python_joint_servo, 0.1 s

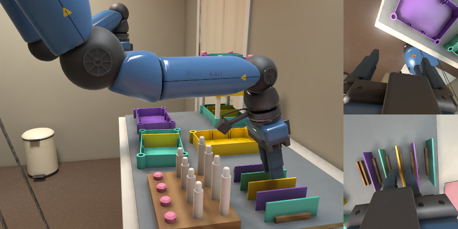R joints 5 20 69 -3 -74 13, 610 -272 87, 25 -7 -97, -29 -96 -1, 22. L joints 26 18 97 0 -115 -26, 487 412 217, 0 0 -100, 0 -100 0, 94. Torso joints 831. Base. Camera 138 -688 394, 44 85 -29, 89 -46 0
right.servo_j([0.087, 0.352, 1.197, -0.049, -1.292, 0.220])
right.gripper.move(0.022)
left.servo_j([0.450, 0.317, 1.684, 0.000, -2.001, -0.450])
left.gripper.move(0.094)
torso.move(0.831)
base.move(0.000, 0.000, 0.000)

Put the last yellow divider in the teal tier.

right.servo_j([0.087, 0.354, 1.182, -0.049, -1.280, 0.216])
